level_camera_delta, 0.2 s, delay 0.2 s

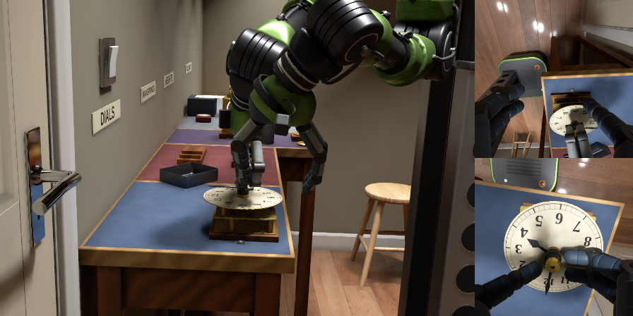R 19 267 946, 0 100 1, 21 1 -98, 24, tips 0 -22 129, 12 19 130, -12 19 130. L 65 207 784, 1 97 24, -99 -3 16, 74, tips 0 46 146, 12 -45 147, -12 -46 146. Base. Camera 349, 1 23 97, 100 -3 0

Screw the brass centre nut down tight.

R500497500500500500499t500501501i500500500m500500500 L500500500500500500499t500500500i500500500m500500500 B500500500
